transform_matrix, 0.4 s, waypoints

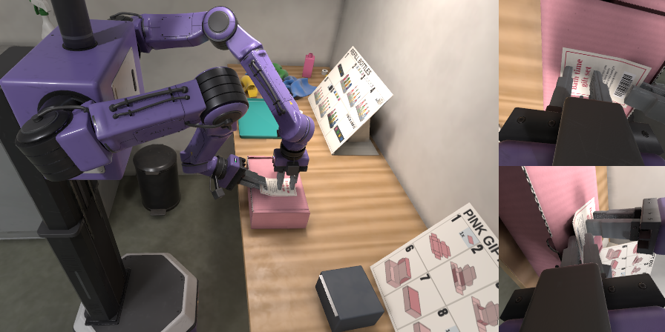R 468 -12 942, 91 0 -42, 42 0 91, 10. L 547 -13 937, 1 0 -100, -100 -1 -1, 28. Base. Camera 341 -711 1632, 10 74 -66, 100 -6 7
right matrix: -0.003 0.420 0.908 0.468 1.000 0.001 0.003 -0.012 0.000 0.908 -0.420 0.942; gripper: 0.010
left matrix: 0.007 -1.000 0.010 0.547 -1.000 -0.007 -0.002 -0.013 0.002 -0.010 -1.000 0.937; gripper: 0.028
base: 0.000 0.000 0.000

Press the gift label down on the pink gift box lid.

right matrix: 0.000 0.427 0.904 0.449 1.000 0.004 -0.002 -0.015 -0.005 0.904 -0.427 0.947; gripper: 0.020
left matrix: 0.007 -1.000 0.000 0.548 -1.000 -0.007 -0.002 -0.013 0.002 0.000 -1.000 0.932
